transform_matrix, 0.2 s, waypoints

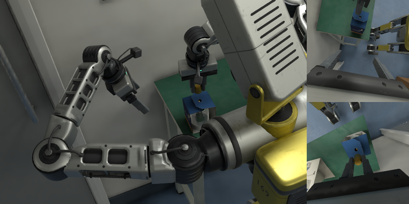R 381 25 163, 11 -2 -99, 22 98 0, 23. L 371 223 224, -4 -42 -91, -100 9 0, 96. Base. Camera -425 404 1024, 68 -19 -71, -38 -92 -12
right matrix: -0.970 0.220 0.106 0.381 0.218 0.976 -0.025 0.025 -0.109 -0.001 -0.994 0.163; gripper: 0.023
left matrix: -0.086 -0.996 -0.036 0.371 -0.903 0.093 -0.419 0.223 0.420 -0.003 -0.907 0.224; gripper: 0.096
base: 0.000 0.000 0.000

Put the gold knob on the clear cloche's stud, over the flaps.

right matrix: -0.970 0.220 0.106 0.380 0.219 0.976 -0.023 0.025 -0.108 0.001 -0.994 0.163; gripper: 0.010
left matrix: -0.086 -0.996 -0.036 0.371 -0.903 0.093 -0.419 0.223 0.420 -0.003 -0.907 0.223; gripper: 0.097
